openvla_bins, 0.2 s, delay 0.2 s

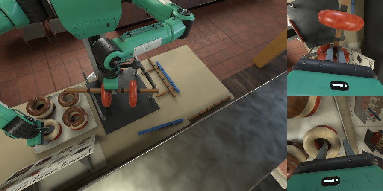R -519 224 747, -8 47 88, 29 85 -43, 50. L -126 -25 600, -9 48 87, 5 88 -47, 13. Base. Camera 864, 7 -47 -88

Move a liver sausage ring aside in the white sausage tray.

128 128 128 128 128 128 116 128 128 128 128 128 128 0 128 128 128
